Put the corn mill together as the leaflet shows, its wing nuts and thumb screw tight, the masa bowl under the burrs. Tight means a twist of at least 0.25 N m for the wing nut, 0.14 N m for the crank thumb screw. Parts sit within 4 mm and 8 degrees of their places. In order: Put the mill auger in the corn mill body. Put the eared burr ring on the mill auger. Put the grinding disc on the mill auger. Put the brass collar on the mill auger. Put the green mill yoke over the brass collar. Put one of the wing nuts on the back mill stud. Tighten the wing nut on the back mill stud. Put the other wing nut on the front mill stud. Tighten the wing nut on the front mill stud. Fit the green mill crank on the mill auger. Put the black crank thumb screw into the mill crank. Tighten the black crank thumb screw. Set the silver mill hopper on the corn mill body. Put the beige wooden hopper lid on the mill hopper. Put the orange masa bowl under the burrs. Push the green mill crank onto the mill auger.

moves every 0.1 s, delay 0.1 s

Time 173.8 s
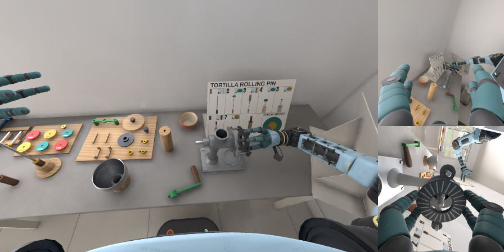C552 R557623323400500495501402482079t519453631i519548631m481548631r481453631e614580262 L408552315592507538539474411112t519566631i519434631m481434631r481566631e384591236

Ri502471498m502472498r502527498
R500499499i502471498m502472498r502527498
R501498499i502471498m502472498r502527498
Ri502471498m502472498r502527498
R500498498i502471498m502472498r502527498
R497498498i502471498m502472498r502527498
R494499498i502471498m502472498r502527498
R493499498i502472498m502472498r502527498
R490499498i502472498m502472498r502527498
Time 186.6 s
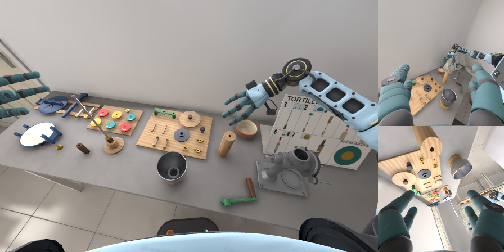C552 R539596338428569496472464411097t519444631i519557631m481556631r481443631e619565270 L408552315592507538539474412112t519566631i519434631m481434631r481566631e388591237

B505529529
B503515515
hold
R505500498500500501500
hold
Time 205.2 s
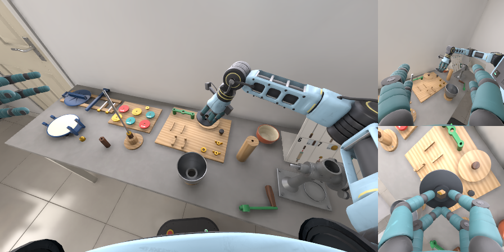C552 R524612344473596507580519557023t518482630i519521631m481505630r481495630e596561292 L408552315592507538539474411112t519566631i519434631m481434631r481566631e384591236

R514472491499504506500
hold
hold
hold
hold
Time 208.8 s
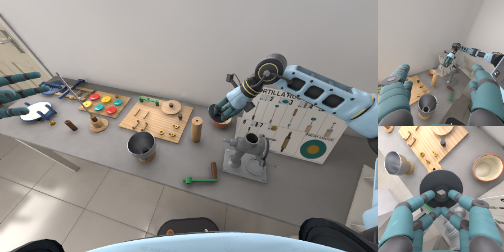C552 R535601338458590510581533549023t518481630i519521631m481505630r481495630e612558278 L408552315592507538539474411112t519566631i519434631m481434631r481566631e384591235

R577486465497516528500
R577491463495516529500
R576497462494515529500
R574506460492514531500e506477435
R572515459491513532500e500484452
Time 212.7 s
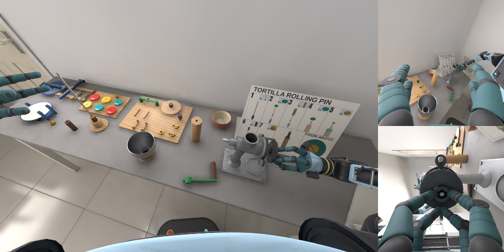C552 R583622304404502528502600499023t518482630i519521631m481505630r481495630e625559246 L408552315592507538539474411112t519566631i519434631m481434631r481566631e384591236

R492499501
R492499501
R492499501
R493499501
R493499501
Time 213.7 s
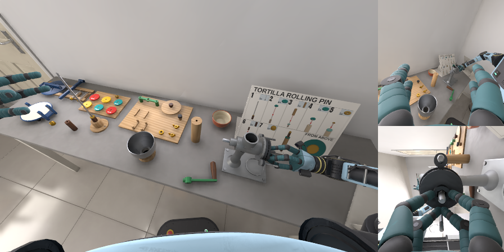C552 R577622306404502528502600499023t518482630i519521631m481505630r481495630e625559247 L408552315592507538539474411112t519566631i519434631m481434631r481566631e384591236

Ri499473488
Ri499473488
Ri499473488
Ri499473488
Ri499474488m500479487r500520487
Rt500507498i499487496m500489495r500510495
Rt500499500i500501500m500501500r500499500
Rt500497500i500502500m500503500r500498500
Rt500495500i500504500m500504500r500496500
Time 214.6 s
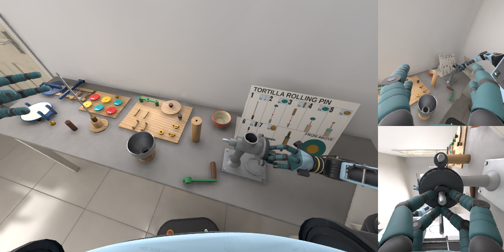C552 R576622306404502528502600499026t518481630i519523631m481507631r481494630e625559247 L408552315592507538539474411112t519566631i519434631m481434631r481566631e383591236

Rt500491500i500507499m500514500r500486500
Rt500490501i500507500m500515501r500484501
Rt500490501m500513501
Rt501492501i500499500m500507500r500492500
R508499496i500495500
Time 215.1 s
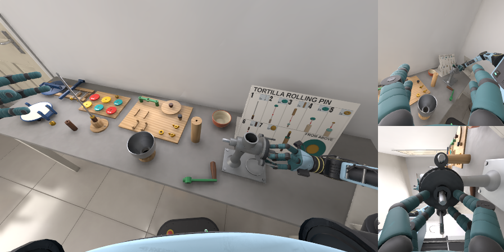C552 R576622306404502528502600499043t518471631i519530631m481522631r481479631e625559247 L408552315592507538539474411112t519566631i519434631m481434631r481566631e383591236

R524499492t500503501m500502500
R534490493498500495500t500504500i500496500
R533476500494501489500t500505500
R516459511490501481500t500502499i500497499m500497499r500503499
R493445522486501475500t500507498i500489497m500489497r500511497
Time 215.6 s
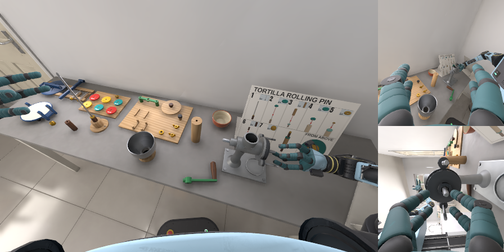C552 R585619305404509528508600496036t519472631i519525631m481524631r481476631e625556244 L408552315592507538539474411112t519566631i519434631m481434631r481566631e384591236

R470440529484502472500t500501500i500499500m500499500r500500501
R452443534483503470500t500504499i500494499m500495499r500505499
R439454534483505471500t500499501i500505501m500506501r500494501
R430468533484505472500i500504501m500505501
R424482531485506473500r500495501
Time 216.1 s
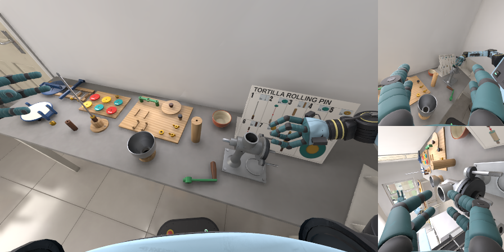C552 R572600317416550523543586472028t519476630i519521630m481521630r481479630e626546233 L408552315592507538539474411112t519566631i519434631m481434631r481566631e384591237

R420495529486507475500
R418505528488509475500e485537578
R418514526489510476500e473538587
R420520524489511476500e459534592
R423524521489511477500e447527590
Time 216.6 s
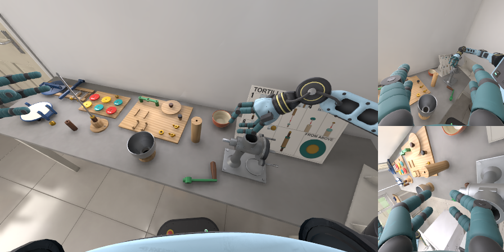C552 R542600329440578516565559452033t519475631i519524631m481524631r481476631e623556256 L408552315592507538539474412112t519566631i519434631m481434631r481566631e384591236

R432525517491510479500e443519578
R443522512493508483500
R461516507495505488500
R478510502
R491505499499501496500
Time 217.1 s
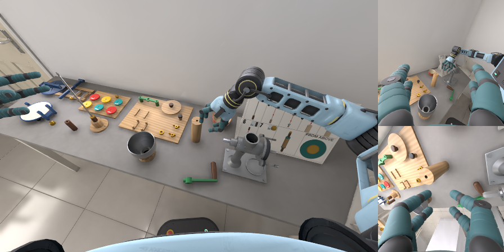C552 R520609335462592510570536439033t519475631i519524631m481524631r481476631e605564285 L408552315592507538539474412112t519566631i519434631m481434631r481566631e384591236

hold
hold
hold
B500501500
B503509500
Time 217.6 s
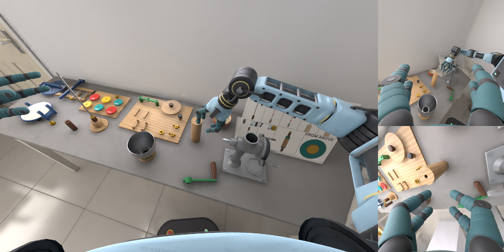C552 R518610335464593510571534438033t519475631i519524631m481524631r481476631e602564288 L408552315592507538539474411112t519566631i519434631m481434631r481566631e384591236

B508523500
B514537501
B518548501
B520553501
B520553501
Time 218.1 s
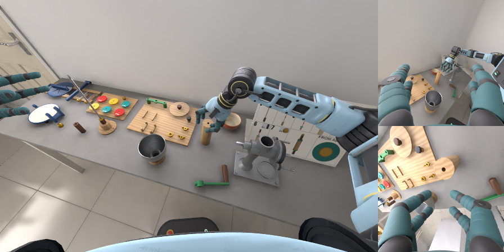C552 R517610336464593510571534438033t519475631i519524631m481524631r481476631e603564287 L407552315592507538539474412112t519566631i519434631m481434631r481566631e386591235

B517547501
B513536501
B508522500
hold
hold
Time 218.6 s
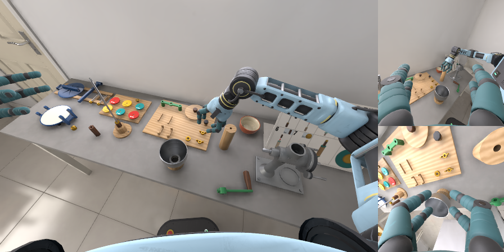C552 R519610335465593510571534438033t519475631i519524631m481524631r481476631e604564287 L409552315592507538539474411112t519566631i519434631m481434631r481566631e387591235

hold
hold
hold
hold
hold
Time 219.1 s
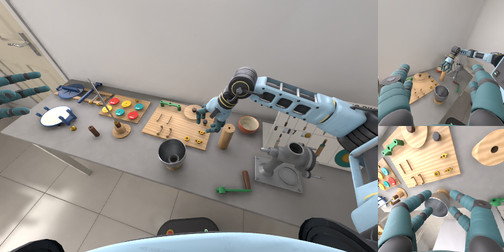C552 R518610335464593510571534438033t519475631i519524631m481524631r481476631e602564288 L408552315592507538539474411112t519566631i519434631m481434631r481566631e384591236

hold
hold
hold
hold
R493511503499501497500t500497500i500504500m500504500r500496500
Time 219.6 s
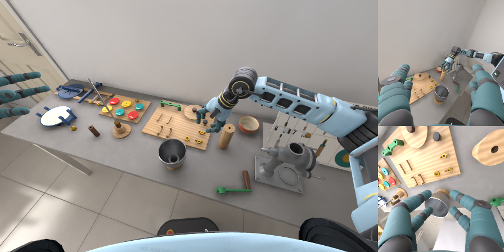C552 R518610335464593510571534438033t519475631i519524631m481524631r481476631e601564288 L408552315592507538539474411112t519566631i519434631m481434631r481566631e384591236

R485523506498502494500
R476537511496504490500r500497500
R469546513495505487500
R465553515495506484500
R463556515495507482500
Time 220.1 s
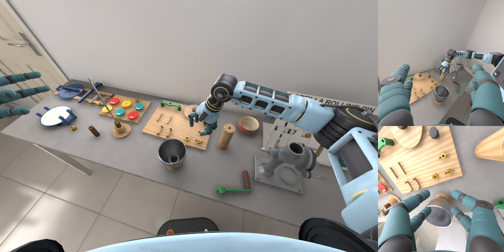C552 R511622339474596506571523434039t519472631i519528631m481528631r481472631e592567294 L408552315592507538539474412112t519566631i519434631m481434631r481566631e384591236

R464554515495507482500
R466550514496506483500
R472542511498505487500
R478533509499504490500
R486521505
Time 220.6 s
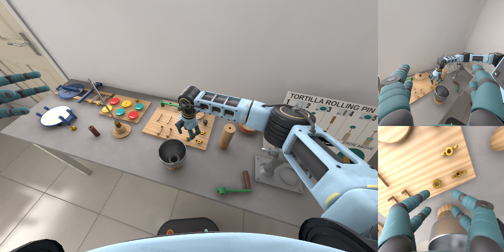C552 R498642345497600499569502427039t519472631i519528631m481528631r481472631e564572301 L408552315592507538539474412112t519566631i519434631m481434631r481566631e385591236

hold
R498504500
hold
hold
hold
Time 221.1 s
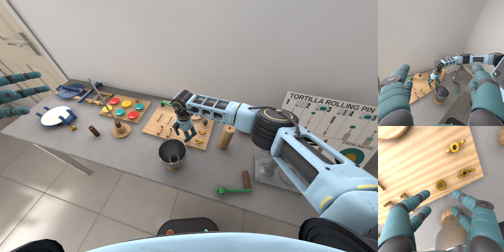C552 R495646346500600500568500426039t519472631i519528631m481528631r481472631e555574301 L408552315592507538539474411112t519566631i519434631m481434631r481566631e384591236

hold
hold
R502499499
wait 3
R502510499
R502520499
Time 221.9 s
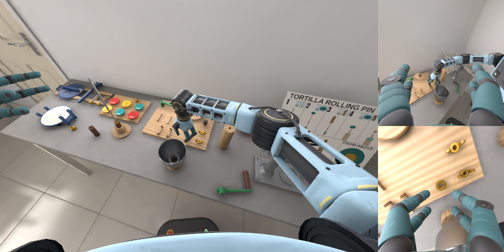C552 R496646346500600500568500426039t519472631i519528631m481528631r481472631e555574301 L408552315592507538539474411112t519566631i519434631m481434631r481566631e384591236

R502526499
R501525499
R501522498
R501518498
R501512498
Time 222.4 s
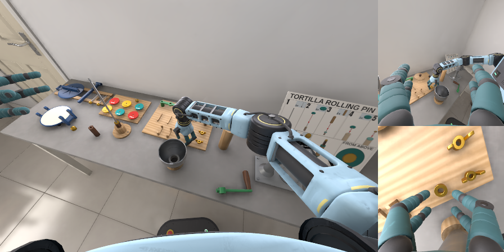C552 R496655346500600500567500426039t519472631i519528631m481528631r481472631e552577299 L408552315592507538539474412112t519566631i519434631m481434631r481566631e384591236

hold
R501502499
hold
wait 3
R501501499
hold
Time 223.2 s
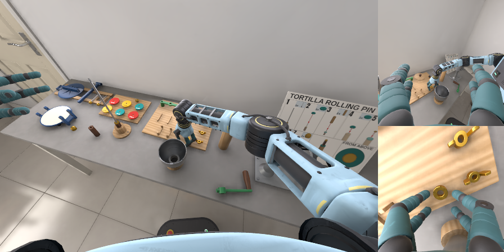C552 R496658346500600500568500426039t519472631i519528631m481528631r481472631e551579299 L408552315592507538539474411112t519566631i519434631m481434631r481566631e384591236

R500502500
R501502500
R501503500
R501503499
R501499499t500499500
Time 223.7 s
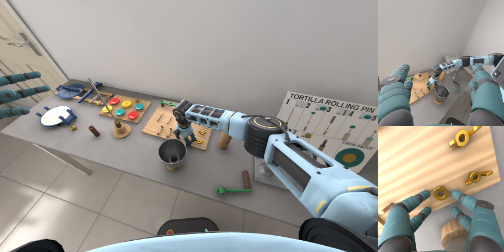C552 R496658347500600500568500426039t519473631i519528631m481528631r481472631e551579299 L408552315592507538539474411112t519566631i519434631m481434631r481566631e384591236

hold
hold
hold
hold
hold
Rt500504500i500495500m500495500r500504500
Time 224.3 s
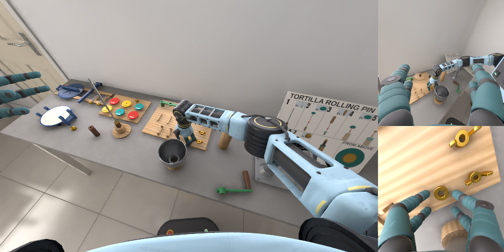C552 R496658346500600500568500426040t519472631i519528631m481528631r481472631e551579298 L408552315592507538539474411112t519566631i519434631m481434631r481566631e384591236

Rr500505500
Rt500504500m500495500
Rt500504500i500496500m500495500r500505500
Rt500504500i500496500m500495500r500504500
Rt500504500i500496500m500495500r500504500
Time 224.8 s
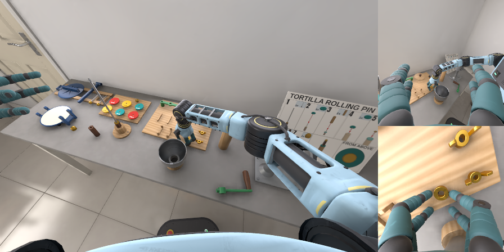C552 R496658346500600500568500426029t519478631i519522631m481522631r481478631e551579298 L408552315592507538539474411112t519566631i519434631m481434631r481566631e384591236

Rt500504500i500496500m500495500r500504500
Rt500504500i500496500m500495500r500504500
R501500499t500499500i500501500m500495500r500504500
Rm500495500r500504500
Rm500495500r500504500
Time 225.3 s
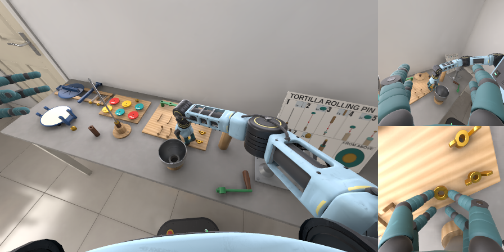C552 R496658347500600500568500426024t519480631i519521631m481515631r481484631e551579299 L408552315592507538539474411112t519566631i519434631m481434631r481566631e384591236

Rm500495500r500504500
Rm500495500r500504500
Rm500494499r500504500
Rm500493499r500504500
Rm500495499r500499500
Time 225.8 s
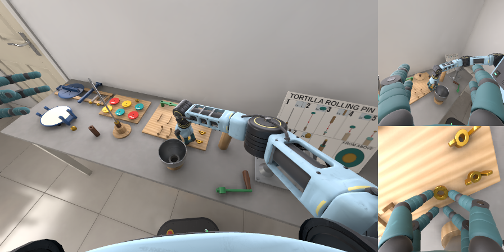C552 R496658346500600500568500426026t519479631i519521631m481511632r481489631e551579299 L408552315592507538539474411112t519566631i519434631m481434631r481566631e384591236

Rt500504499i500494498m500492496r500504498
Rt500506499i500491498m500489495r500507497
hold
R502499500
Ri500493498
Rt500506498
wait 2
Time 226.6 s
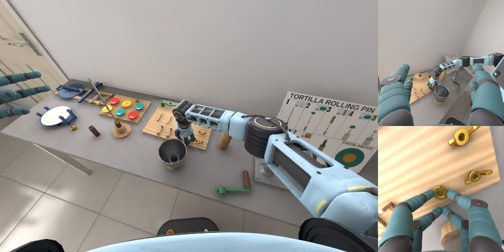C552 R496658346500600500568500426022t519481631i519519631m481509631r481495628e551579299 L408552315592507538539474411112t519566631i519434631m481434631r481566631e384591236

R502493500501500500500
R502486500
R502480500
R502476498t500503499i500494498m500495498r500501500
R506470496500499502500t500502500i500495499m500496499r500500501
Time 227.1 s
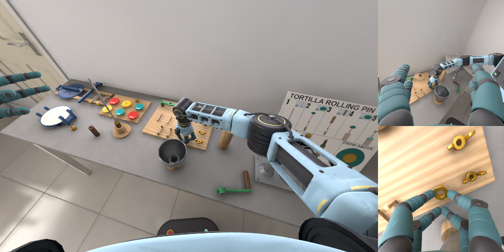C552 R496654346500600501568500426022t519481630i519519631m481506630r481494629e553578299 L408552315592507538539474411112t519566631i519434631m481434631r481566631e384591236

R513461493501499504500
R522450489502497509500r500501500
R532440485504495513500r500502499
R538432483505494517500t500504499m500496498r500503498
R541429481506493519500t500505498i500493498m500495497r500505498
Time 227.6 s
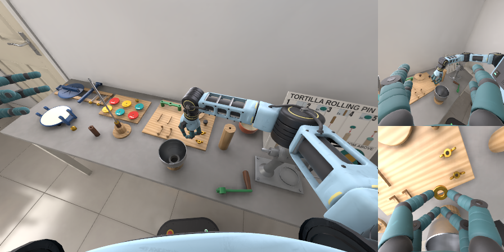C552 R502637343490599504570510429022t519480631i519519631m481506631r481492630e569572300 L408552315592507538539474411112t519566631i519434631m481434631r481566631e385591236

R540429480506493519500t500506498i500492497m500494497
R538433481506493517500i500491497m500493497r500506498
R533442484504495514500
R527453488503496510500
R517470492
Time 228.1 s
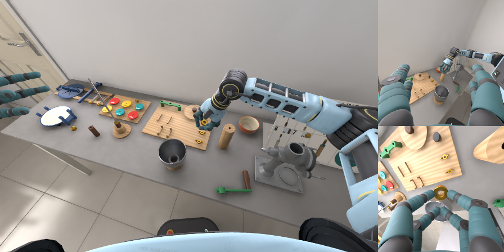C552 R516611336467594512570532437022t519481631i519519631m481505630r481493630e597565291 L408552315592507538539474411112t519566631i519434631m481434631r481566631e384591236

R509484496
hold
Rt500504499i500494498m500496498r500503498
Rt500503500m500497499r500502499
hold
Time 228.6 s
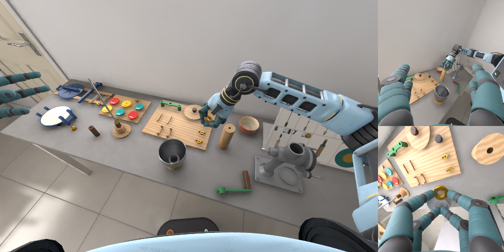C552 R519605335464593512570535438022t519481631i519519631m481505630r481492630e602562287 L408552315592507538539474411112t519566631i519434631m481434631r481566631e384591236

B499496500
Rt500504499 B495486500
B489471499
B483457499
B480448499
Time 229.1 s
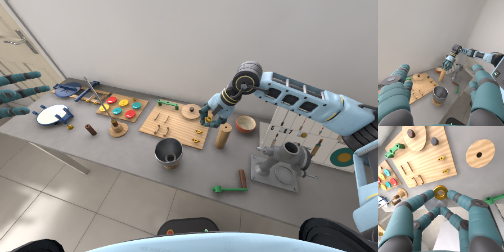C552 R520605335465593511570534438022t519481631i519519631m481505631r481492630e603562287 L409553315592506538538474412112t519566631i519434631m481434631r481566631e385591236

B479445499
B480448499
R496500500500500500500 B483455499
B488467499
B494483499
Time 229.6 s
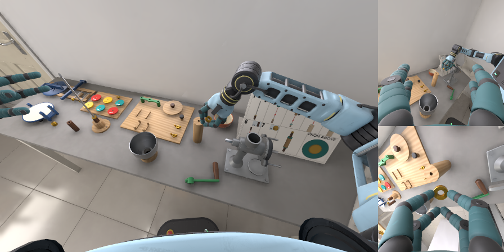C552 R518605335463592512570535438022t519481631i519519631m481505631r481492630e599562288 L408552315592507538539474411112t519566631i519434631m481434631r481566631e381591237

hold
hold
hold
hold
hold
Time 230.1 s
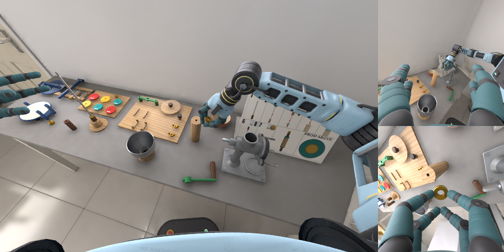C552 R519605335464593512570535438022t519481631i519519631m481505631r481492630e604562287 L408553315592507538539474412112t519566631i519434631m481434631r481566631e385591236

hold
hold
hold
hold
hold
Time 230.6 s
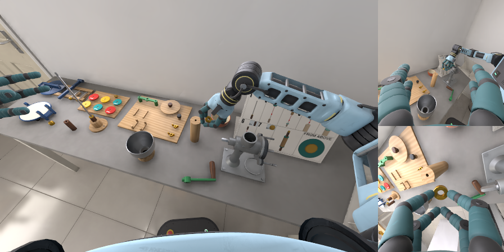C552 R519605335464592512570535438022t519481631i519519631m481505631r481492630e603562287 L408552315592507538539474411112t519566631i519434631m481434631r481566631e384591236

R502499499
hold
hold
R516496496503498505500
R533492492506495510500i500495499
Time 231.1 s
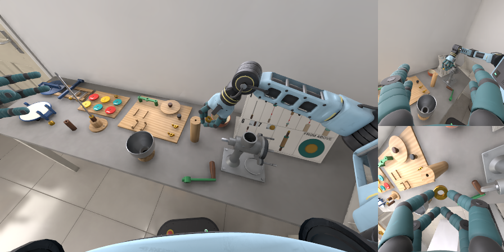C552 R519605335464592512570535438022t519481631i519519631m481505631r481492630e603562287 L408552315592507538539474411112t519566631i519434631m481434631r481566631e384591236

R554487487510493516500
R568484483513491520500
R577484480514490523500
R580486478515490524500i500493498m500495498r500504499
R580491477516491525500t500505498i500491497m500494497r500506498
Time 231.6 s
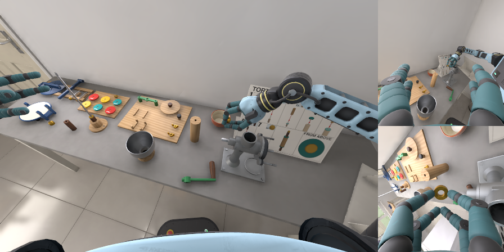C552 R540600329442579519565559452022t519481631i519520631m481505631r481492630e619559265 L408552315592507538539474411112t519566631i519434631m481434631r481566631e384591236

R580496477517492525500t500506498i500490497m500493497
R579505475518494526500r500507497e506471440
R578514473518495528500
R573526470518496530500
R566536467518497531500
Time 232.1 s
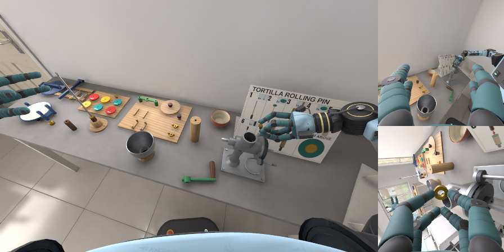C552 R569601319417549526543586474021t519482631i519519631m481505630r481492630e626546236 L408552315592507538539474411112t519566631i519434631m481434631r481566631e384591236

R553546465517498530500
R540551465516498529500
R525549468514499524500
R514542474511500519500
R505527482507500512500
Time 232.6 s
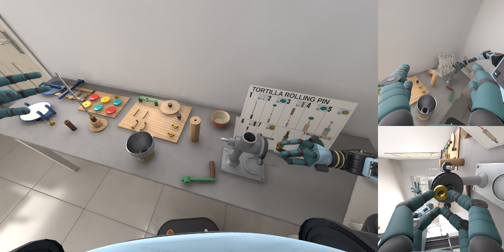C552 R587618306405508530508600496021t519482631i519519631m481505630r481493630e626553241 L408552315592507538539474412112t519566631i519434631m481434631r481566631e384591236

R501514490
hold
Rt500504499i501493498m500496498r500504499
Rt500503499i501494498r500503499
Ri501493498
R500500499i501493498
Ri501493498
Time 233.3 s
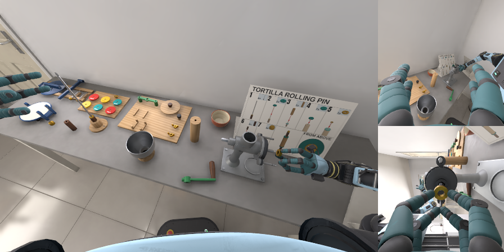C552 R588623303405500530500600500022t519481631i519519631m481505630r481492630e625559247 L408552315592507538539474411112t519566631i519434631m481434631r481566631e384591236

R499501499
hold
hold
R499500499
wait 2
R499499499500500499500
R497498500499500498500
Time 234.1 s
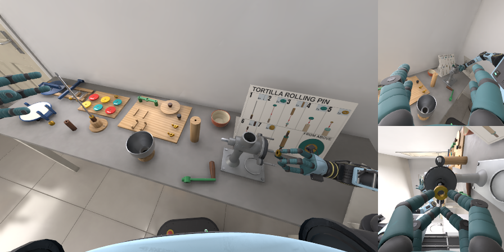C552 R587623303405500530500600500022t519481631i519519631m481505630r481492630e625560247 L408552315592507538539474411112t519566631i519434631m481434631r481566631e384591236

R494498501499501496500
R493497501499501496500
R492498501499501496500
R493498501499501497500
R493499501
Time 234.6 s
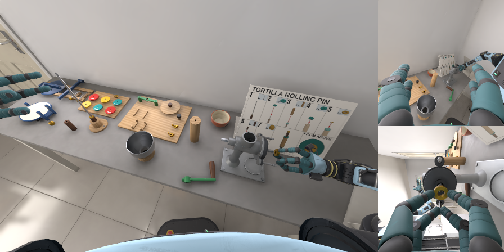C552 R585623303405504531504600499022t519481631i519519631m481505630r481492630e625558245 L408552315592507538539474411112t519566631i519434631m481434631r481566631e384591236

R493499501
R493499501
R493499501
R493500501
R493500501
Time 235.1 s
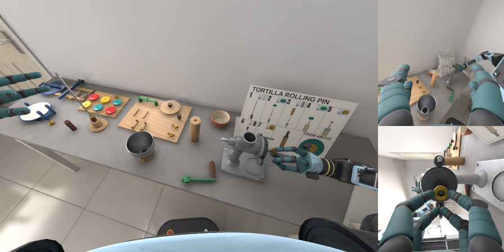C552 R582623304405506531506600498022t519481631i519519631m481505630r481492630e625557244 L408552315592507538539474411112t519566631i519434631m481434631r481566631e384591236

R493500501
R493499501
R493499501
R493499501
R493499501
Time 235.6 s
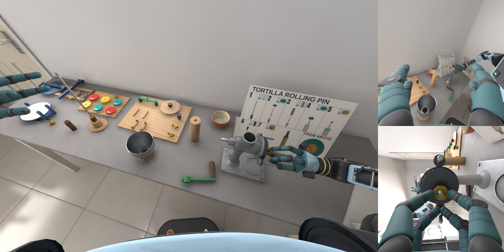C552 R580623305405506531506600498022t519481631i519519631m481505630r481492630e625557244 L408552315592507538539474411112t519566631i519434631m481434631r481566631e384591236

R493500501
R493500501
R494500500
hold
hold
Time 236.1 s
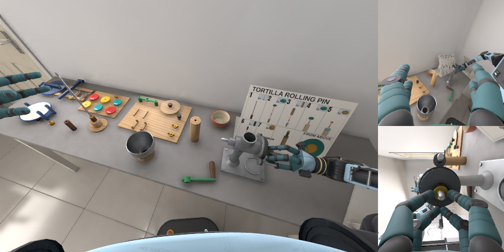C552 R577623306405506531506600498022t519481631i519519631m481505630r481492630e625557245 L408552315592507538539474411112t519566631i519434631m481434631r481566631e384591236

hold
Ri501492497
Rt499504499i501492497m500495498r500505498
Ri501493498r500504498
Rt500502499i500497499m500498499r500502499
Rt501499500i500501500m500501500r500499500
Rt501497500i500503500m500503500r500497500
